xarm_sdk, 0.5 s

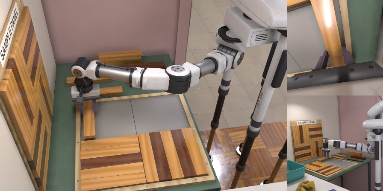R 877 15 56, 0 0 -100, 99 -12 0, 44. Base. Camera 904 984 977, -20 -72 -67, -96 27 0
arm.set_servo_cartesian([876.9, 15.2, 56.4, -180.0, -0.1, 83.3])
arm.set_gripper_position(343)
base.move(0.0, 0.0, 0.0)

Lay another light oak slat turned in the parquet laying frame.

arm.set_servo_cartesian([887.2, 12.4, 50.8, -180.1, 0.0, 83.9])
arm.set_gripper_position(274)
